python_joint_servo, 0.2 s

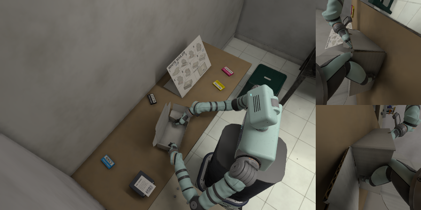R joints 15 19 -22 100 54 -50 -67, 501 -95 26, 73 0 -68, 6 100 7, 0, tips 13 35 104, 18 45 105, 4 46 105. L joints 34 46 -50 102 64 -43 -38, 476 120 22, 54 1 -84, -1 100 0, 10, tips 12 -29 103, 17 -52 104, 3 -51 104. Torso joints 286. Base. Camera 260 634 1542, 24 -46 -86, -93 -36 -6
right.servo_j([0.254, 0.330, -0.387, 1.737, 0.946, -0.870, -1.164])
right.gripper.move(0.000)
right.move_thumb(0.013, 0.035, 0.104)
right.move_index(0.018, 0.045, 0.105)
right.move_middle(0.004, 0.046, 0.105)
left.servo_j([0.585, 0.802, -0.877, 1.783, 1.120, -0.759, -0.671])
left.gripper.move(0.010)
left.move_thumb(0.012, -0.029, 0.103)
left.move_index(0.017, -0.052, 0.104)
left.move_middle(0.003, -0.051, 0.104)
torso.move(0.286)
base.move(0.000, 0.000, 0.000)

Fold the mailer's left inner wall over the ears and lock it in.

right.servo_j([0.252, 0.334, -0.393, 1.718, 0.954, -0.835, -1.202])
right.move_thumb(0.017, 0.050, 0.097)
right.move_index(0.017, 0.035, 0.100)
right.move_middle(0.004, 0.042, 0.103)
left.servo_j([0.585, 0.803, -0.883, 1.769, 1.138, -0.726, -0.711])
left.gripper.move(0.000)
left.move_thumb(0.014, -0.041, 0.099)
left.move_index(0.017, -0.046, 0.102)
left.move_middle(0.004, -0.049, 0.104)
